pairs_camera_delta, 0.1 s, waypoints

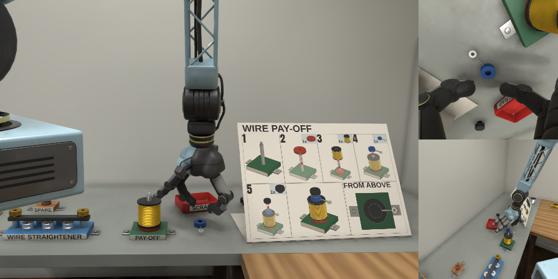R -20 174 991, -1 93 36, -83 -21 52, 38, tips 0 -33 158, 30 121 160, 0 28 159, -30 123 158. Base. Camera 389, 3 -99 -17

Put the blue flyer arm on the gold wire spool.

position x=+0 y=+1 z=+0 rotation rx=-0.3 ry=+0.6 rz=+0.5 grip=+2 thumb thumb_x=+0 thumb_y=-1 thumb_z=+0 index index_x=+0 index_y=+3 index_z=-3 middle middle_x=+0 middle_y=+2 middle_z=+1 ring ring_x=+0 ring_y=+1 ring_z=-1 | base forward=+0 left=+0 turn_left=+0.0
